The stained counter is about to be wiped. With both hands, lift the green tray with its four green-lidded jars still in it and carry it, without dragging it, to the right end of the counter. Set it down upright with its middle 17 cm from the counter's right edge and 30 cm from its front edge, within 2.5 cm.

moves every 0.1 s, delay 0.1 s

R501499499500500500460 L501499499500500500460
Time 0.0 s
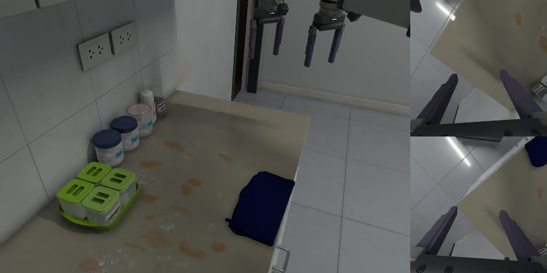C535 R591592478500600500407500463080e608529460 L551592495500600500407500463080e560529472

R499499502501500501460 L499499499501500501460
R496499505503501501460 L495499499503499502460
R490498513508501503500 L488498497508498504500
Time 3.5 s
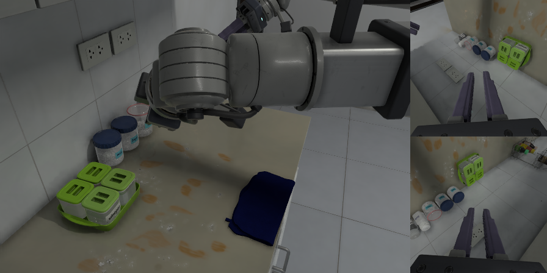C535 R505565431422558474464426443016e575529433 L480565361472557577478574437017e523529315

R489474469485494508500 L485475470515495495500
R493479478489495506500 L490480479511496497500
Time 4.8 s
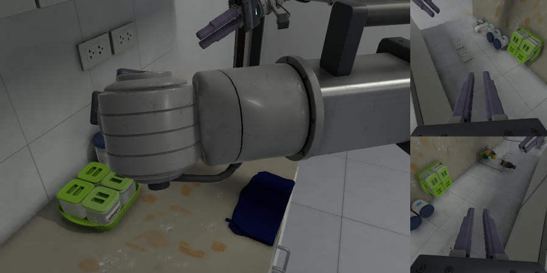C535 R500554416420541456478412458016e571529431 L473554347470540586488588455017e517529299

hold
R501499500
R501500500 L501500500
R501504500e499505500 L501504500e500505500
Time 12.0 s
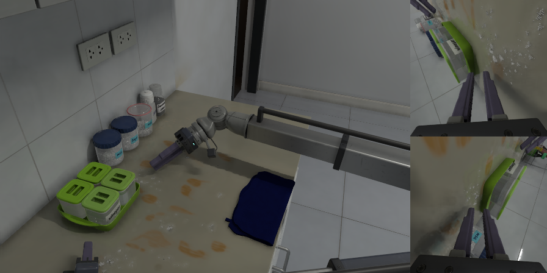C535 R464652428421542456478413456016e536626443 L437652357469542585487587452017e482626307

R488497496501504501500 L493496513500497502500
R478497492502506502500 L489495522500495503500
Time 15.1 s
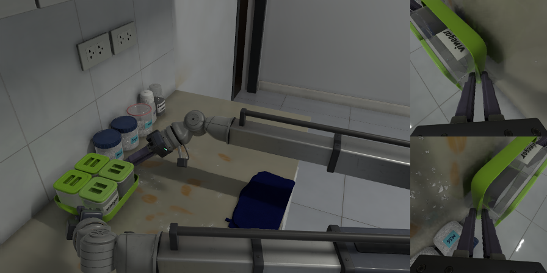C535 R444645419414545476473420447011e521617425 L428645378452545576484580442011e483617330

hold
R501497500501500500497
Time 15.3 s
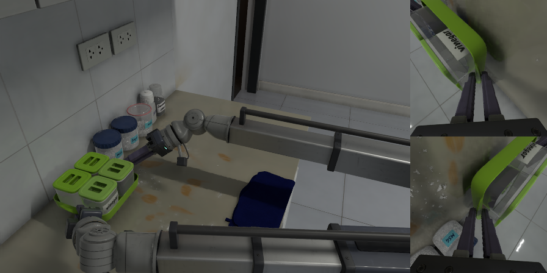C535 R444645419414545476472420447010e521616425 L427645378452545576485580442011e483616330

hold
hold
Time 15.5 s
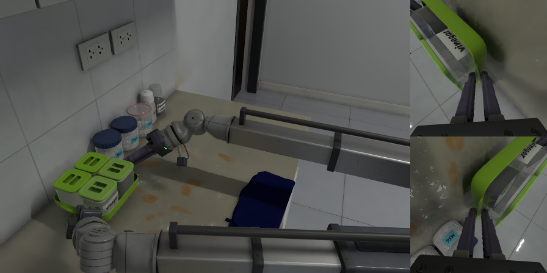C535 R444645419414545476472420447010e521616425 L427645378452545576484580443011e483616330

hold
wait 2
R504498501 L504497501
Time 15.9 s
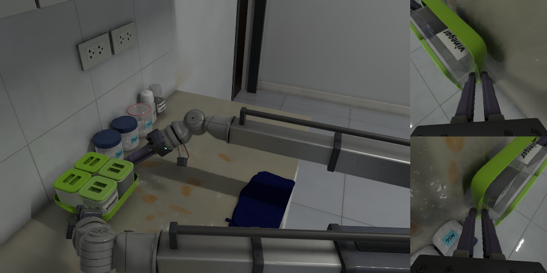C535 R444645419414545476473420447010e521616425 L427645378452545576484580443011e483616330

R507498504 L508497504
R514497508 L514497508
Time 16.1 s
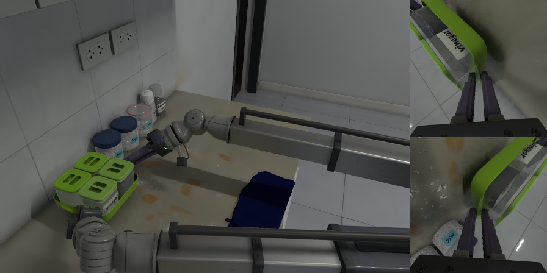C535 R444645419414545476473420447010e521616425 L427645378452545576484580443011e483616330

R519497512 L520497512
R527497518 L527497518
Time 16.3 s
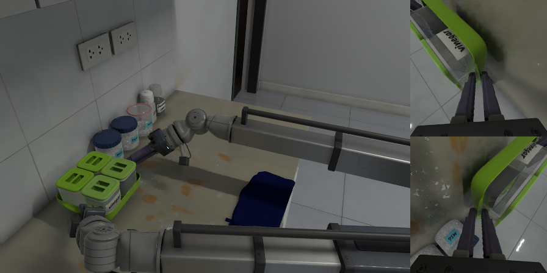C535 R446645421414545476472420447011e523616426 L430645380452545576485580443011e485616331

R532498523 L532498523
R538498530 L538498530
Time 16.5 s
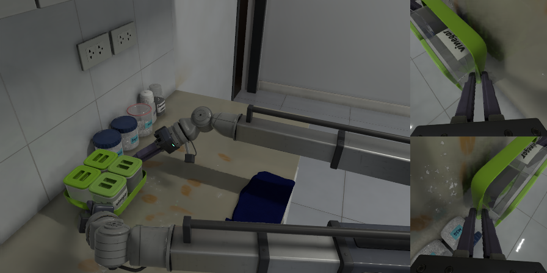C535 R449645423414546476472420447010e527616429 L433645381452545575485580442011e489616333

R541498534 L541498535
R542498540 L543498540
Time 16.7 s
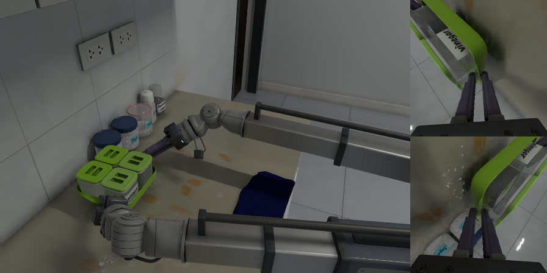C535 R457645429414546476472420447010e533616433 L441645388452545575485580442011e496616337

R541498542 L541498542
R539498544 L539498544
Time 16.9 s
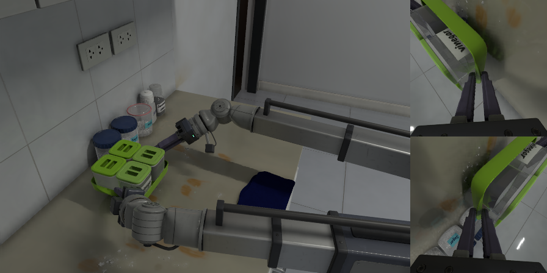C535 R465645436414546476472420447010e541616439 L448645395452545575485580442011e504616343

R538498545 L538498546500502500500
R536498546 L537498547
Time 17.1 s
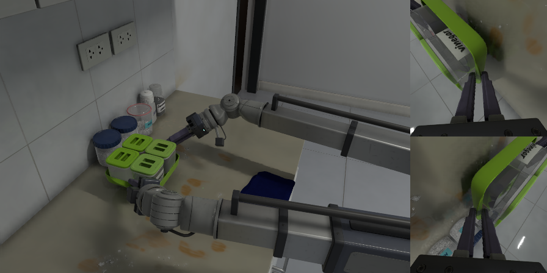C535 R472645444414546476472420447010e547616446 L456645403452545575485580442011e510616350

R536498547 L537498547
R535498547501501501497 L536498547
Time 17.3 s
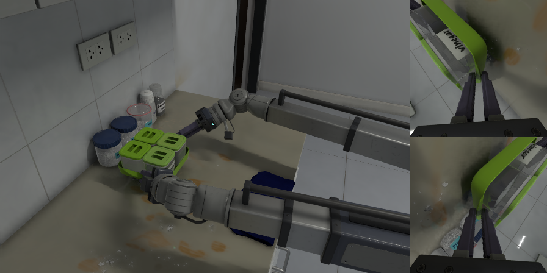C535 R479645453414546476472420447010e554616454 L463645412453545576484580442011e516616357

R536498547 L537498548
R536498546 L536498547
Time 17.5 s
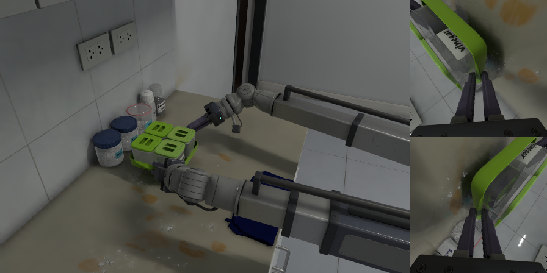C535 R486645462414546476472420447010e559616461 L469645421453545576484580442011e522616364

R536498547 L536498547
R536499547 L537498547
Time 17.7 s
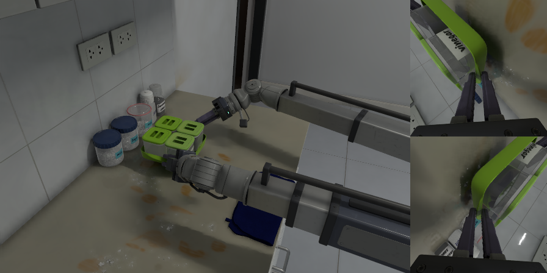C535 R492645471414545477472420447010e565616469 L476645430453545576484580442011e528616371

R536499546 L537498547
R537498545 L537498546500502500500
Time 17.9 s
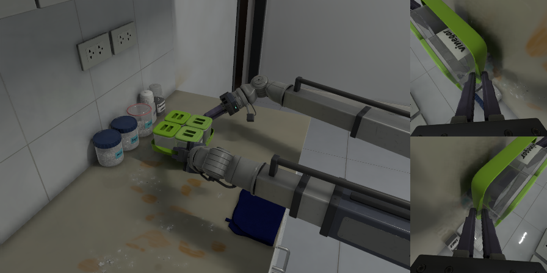C535 R497645477414545477472420447010e571616477 L481645436453545576484580442011e533616378

R537498545500501501500 L537498546
R537498545 L537498546500502500497
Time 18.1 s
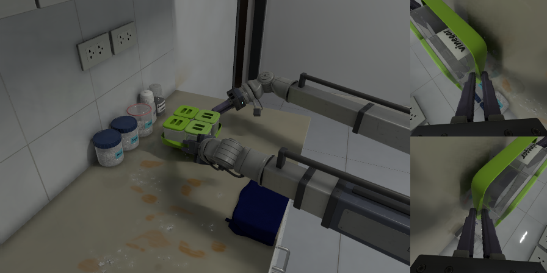C535 R506645488414545477472420447010e577616484 L489645447453545576484580442011e539616385

R537499545 L538498546
R536498545501501500497 L537498546500501500497
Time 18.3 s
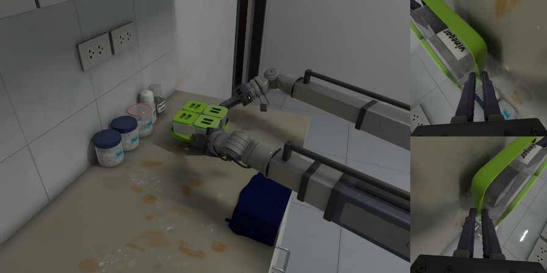C535 R513645497414545477472420447010e583616492 L496645456454545576484580443011e544616391

R535498544 L536498545500501500497
R531498540 L532498542500502500497
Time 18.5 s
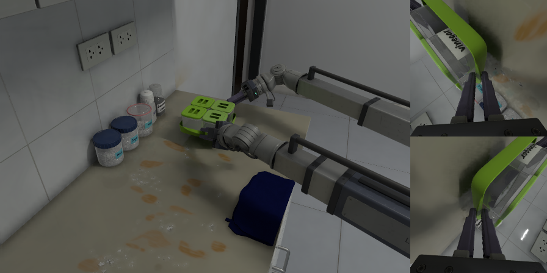C535 R520645506414545478472420447010e589616499 L503645465454545576484580443011e549616398

R528498536 L528498537500502500497
R523498528 L523498530500501500497
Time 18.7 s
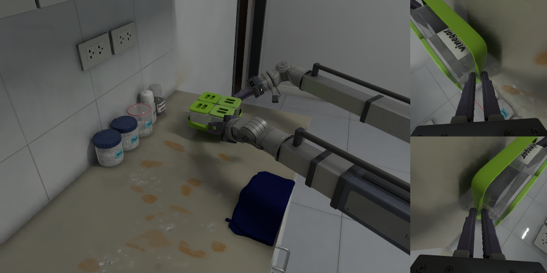C535 R526645514414545478471420447010e595616506 L509645473454545577483580443011e554616405

R518498522 L519498523500501500497
R512497514 L514498515500501501497
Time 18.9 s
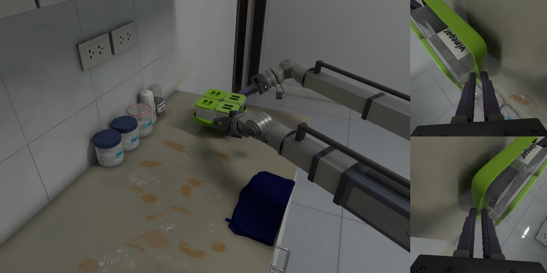C535 R531645520414545478471420447010e598616512 L513645479454545577483580443011e557616410

R507497508 L509498510500501500497
R503498503 L505498504500501500497
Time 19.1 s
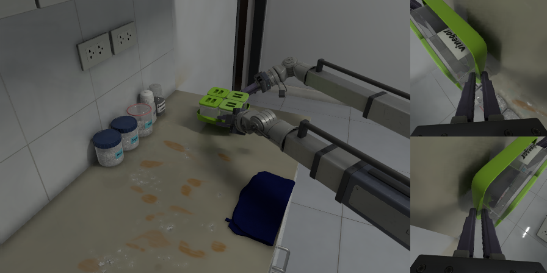C535 R534645523414545478471420447010e601616515 L516645482454545577483580443011e559616413

R501498500
R500498498500500500500 L501498499500500500497
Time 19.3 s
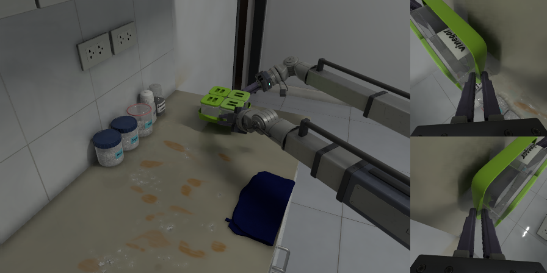C535 R535645524413545478471420447010e602616516 L517645484455545577483580443011e559616414

L501498499500500500497
L501498500500500501497
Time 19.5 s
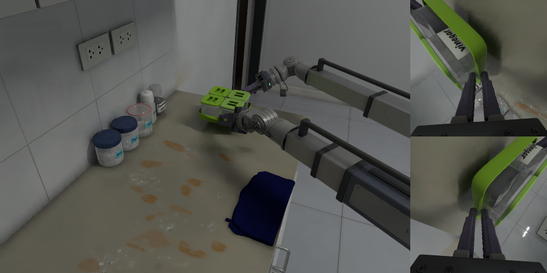C535 R535645524414545478471420447010e602616516 L517645484455545577483580443011e559616414

L501498500500501501497
L501498500500501500497
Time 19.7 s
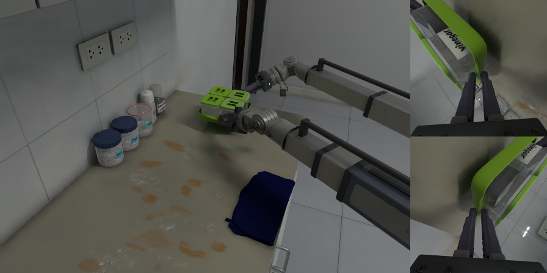C535 R535645524414545478471420448010e602616516 L517645484455545577483580443011e559616414

L501498499500500500500
hold
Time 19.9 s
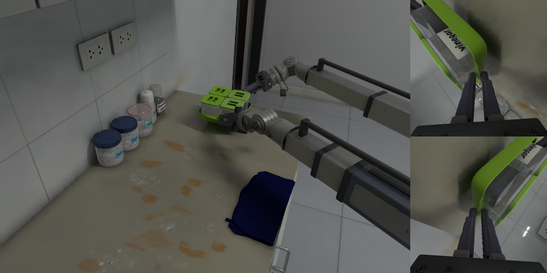C535 R535645525413545478471420448010e602616516 L517645484455545577482580443011e559616414

L501498499500500500497
R499500498e499503499 L501501500500500500497e501503501
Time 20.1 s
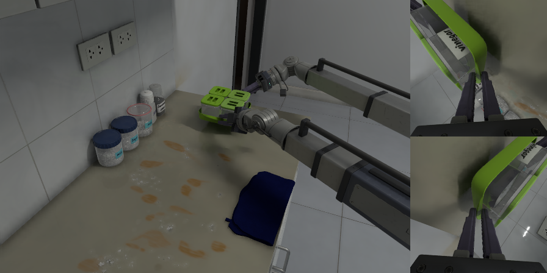C535 R535645524413545478471420448010e602616516 L517645484455545577483580443011e559616414

R499507498e499510499 L501508500500500500497e501510501
R499516498e499518499 L501516500500500501497e501518501
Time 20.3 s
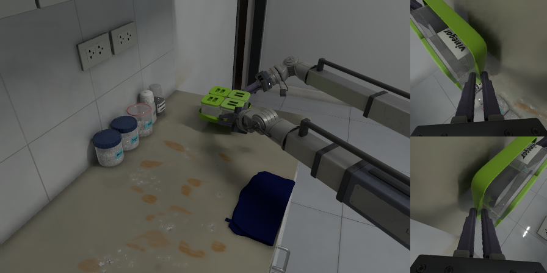C535 R535645524413545478471420448010e602616516 L517645484455545577483581443011e559616414

R500522498e499524498 L501522500e500524501
R500521498e500523498 L500521500e500523501
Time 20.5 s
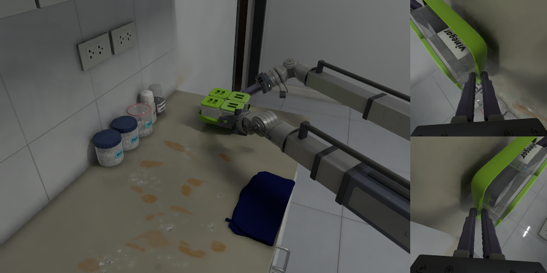C535 R535648525413545478471420448010e602619516 L517648484455545577483581443011e559619414

R500514498e500517498 L501515499e500517501
hold
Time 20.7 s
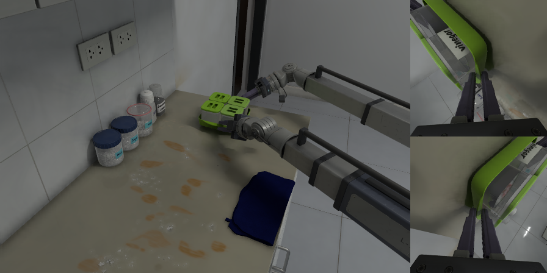C535 R535653525413545478471420448010e602624516 L517652484454545577483580443011e560624414

L501500499
L500499500499501500500
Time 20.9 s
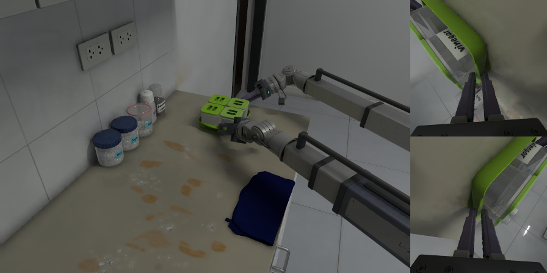C535 R535654524413544478472419448010e602626517 L517654484454544577483581444011e560626414

hold
hold
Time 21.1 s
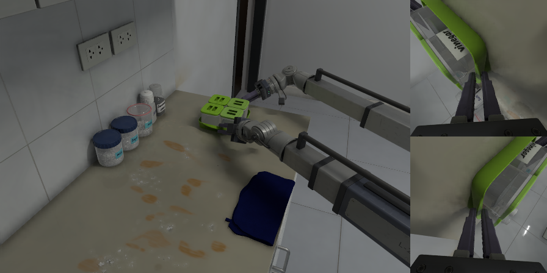C535 R535654524413544478472419448010e602626516 L517654484454544577483581443011e560626414

R501500498501500499507 L501499499499500500510
R501501499500500499500 L501499499500499500505
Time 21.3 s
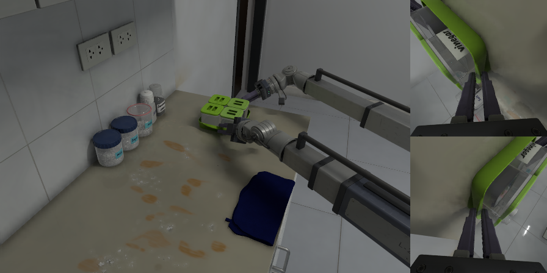C535 R535654524413544478472419448010e602626516 L517654484455544577483581443011e559626414

hold
R501500499
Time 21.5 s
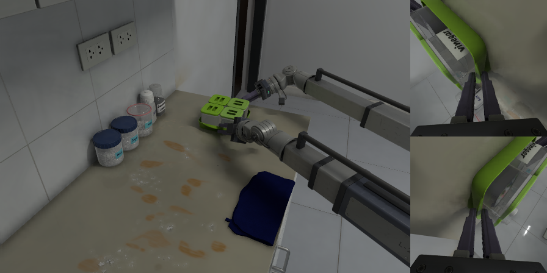C535 R535654524413544479472419448010e602626516 L517654483455545577483581443015e560626414

R502500500 L501499498
R505497501500500500500 L502497495501500500500
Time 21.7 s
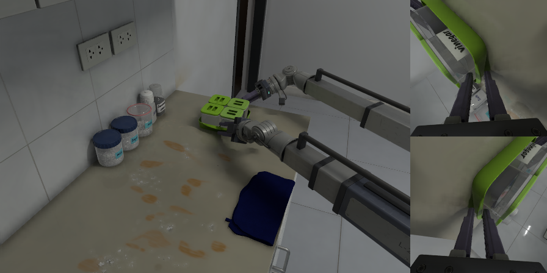C535 R535654524413544478472419448016e602626516 L517654483454544577483581443021e560626414

R510495504498500501500 L504495490502500499500
R516492506496500502511 L506493484504500499512
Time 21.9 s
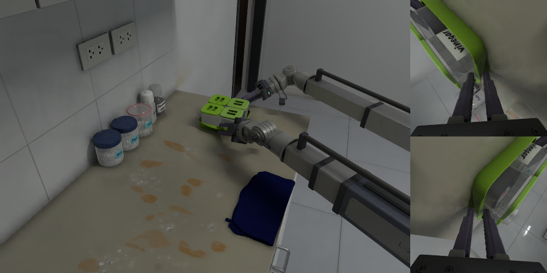C535 R535654524413545478472419448017e603626516 L518654483454544577483581443016e560626414

R525489510494500503500 L510489476506500498500
R533486513493500504531 L512486468508500498540
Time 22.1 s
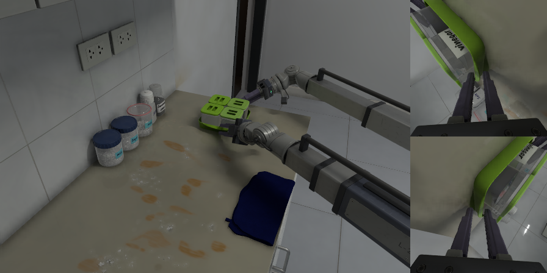C535 R537653525413543478472418449021e605626518 L518653481454543578484582445016e561626411

R542483516491500505500 L514483461510500497500
R545482517490499505540 L515482457511501497540
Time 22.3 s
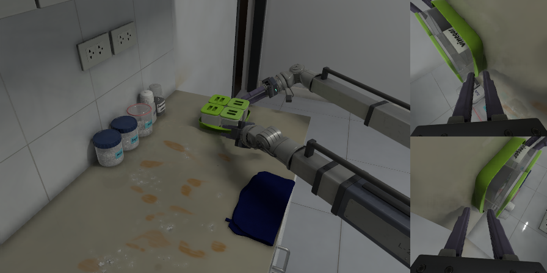C535 R544651528411540476475415454036e611626521 L521651475455540580485585450017e563626404

R541484517491500505535 L513483460510500497540
R532487513493500504500 L510486468508500498540
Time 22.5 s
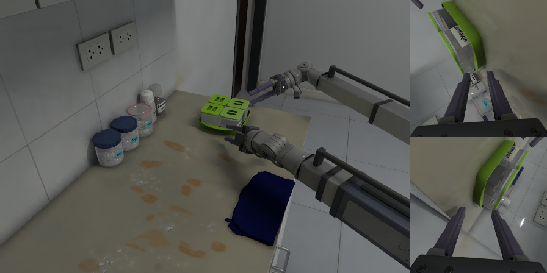C535 R550649530410536474477412458050e619626525 L523649469456536582486588454031e566626395

R519492507 L505491482505500499536
L502496493
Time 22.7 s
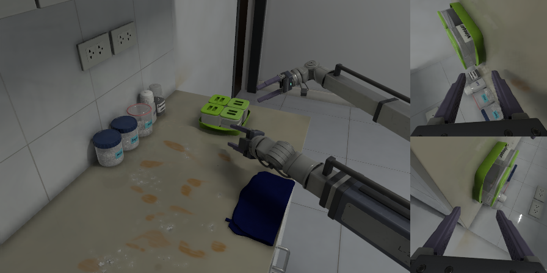C535 R557646533409532472480409463068e625626529 L525646462457532584488591460049e568626388

L500499499500500500500
hold
